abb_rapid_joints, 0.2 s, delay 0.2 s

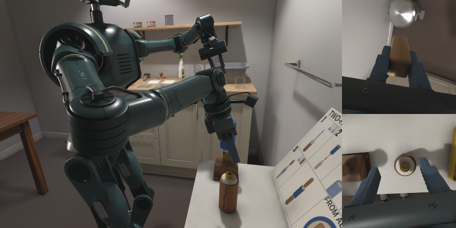R joints 63 57 -70 116 -120 83 57, 470 -240 992, 33 0 -94, -1 -100 0, 62. L joints 91 45 -74 112 -99 95 145, 472 163 1149, 32 -5 -95, -93 18 -32, 27. Torso joints 477. Base. Camera 365 -767 1291, -11 94 -34, 99 10 -4
T_ROB_R: MoveAbsJ [62.9,56.7,-69.9,116.0,-120.4,82.9,57.2], vmax, fine, tool0;
T_ROB_R: g_MoveTo 61.9;
T_ROB_L: MoveAbsJ [91.3,45.1,-73.8,112.5,-98.6,95.3,144.6], vmax, fine, tool0;
T_ROB_L: g_MoveTo 27.1;
Set_torso [477.4];
Set_base [0.0,0.0,0.0];

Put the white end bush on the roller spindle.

T_ROB_R: MoveAbsJ [58.6,56.8,-71.7,114.3,-125.2,78.4,58.8], vmax, fine, tool0;
T_ROB_L: g_MoveTo 17.2;
Set_base [-0.1,0.2,0.0];
